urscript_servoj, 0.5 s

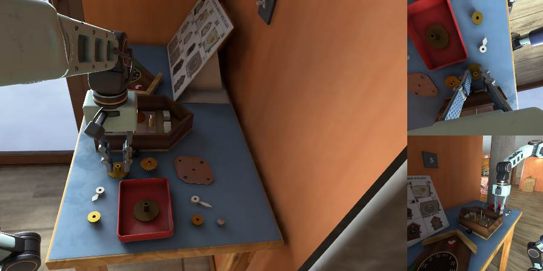R joints 42 68 72 119 -78 65 -9, 438 87 37, 0 -1 -100, -98 18 0, 25. Torso joints 363. Camera 426 -377 540, 32 68 -66, 94 -32 13
servoj([0.7275, 1.1825, 1.2503, 2.0784, -1.3581, 1.1262, -0.1519])
rq_move(208)
set_torso([0.363])

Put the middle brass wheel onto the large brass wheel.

servoj([0.7276, 1.1817, 1.2502, 2.0803, -1.3581, 1.1254, -0.1503])
rq_move(255)
